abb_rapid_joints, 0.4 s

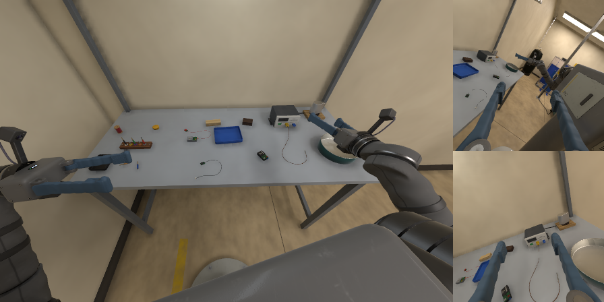R joints -36 41 46 143 45 -54 -123, 442 -508 235, 96 -18 -21, -23 -95 -22, 102. L joints 16 27 16 125 -96 113 -52, 358 165 295, -6 -99 -9, -93 3 37, 103. Camera 96 -22 576, 65 -18 -74, -27 -96 0
T_ROB_R: MoveAbsJ [-36.2,41.5,46.3,142.5,45.3,-53.6,-123.1], vmax, fine, tool0;
T_ROB_R: g_MoveTo 102.5;
T_ROB_L: MoveAbsJ [15.6,27.4,16.2,125.2,-96.0,113.4,-51.6], vmax, fine, tool0;
T_ROB_L: g_MoveTo 103.1;

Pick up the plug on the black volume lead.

T_ROB_R: MoveAbsJ [-3.7,54.3,9.5,137.9,51.4,-99.4,-77.7], vmax, fine, tool0;
T_ROB_R: g_MoveTo 91.5;
T_ROB_L: MoveAbsJ [17.9,29.8,7.8,117.3,-98.8,113.7,-65.8], vmax, fine, tool0;
T_ROB_L: g_MoveTo 93.1;
